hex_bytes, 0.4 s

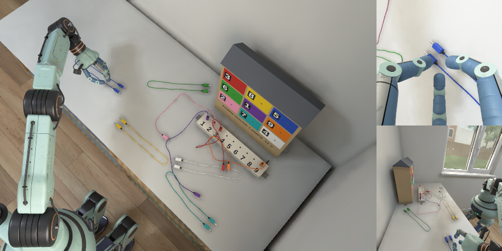R -332 1226 714, 52 76 -38, -61 64 46, 22, tips 0 -19 146, 16 9 146, -16 9 146. Base. Camera 1284, 1 92 38, 100 -1 0

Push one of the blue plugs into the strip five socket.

81E7EBA6C8057ED7EAD93800800800800800800800800800800800800
